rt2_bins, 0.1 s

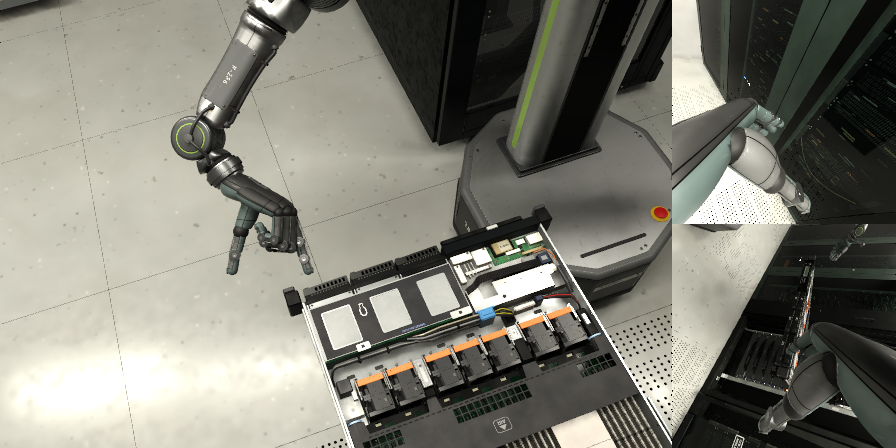R 244 -847 760, 77 -28 -57, 34 94 0, 78, tips 18 -10 148, 18 120 149, 7 52 88, -11 48 78, -25 46 71. L 646 313 882, 69 -41 -60, -42 -90 14, 114, tips 18 13 147, 25 -124 148, 5 -124 149, -15 -125 145, -33 -123 122. Camera 781 -860 1741, -50 13 -86, 32 94 -5

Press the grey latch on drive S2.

0 122 128 137 128 128 128 70 128 128 128 128 128 128 128 128 128 128 128 128 128 128 128 128 128 128 128 128 128 0 128 128 128 128 128 128 128 128 128 128 128 128 128 128 128
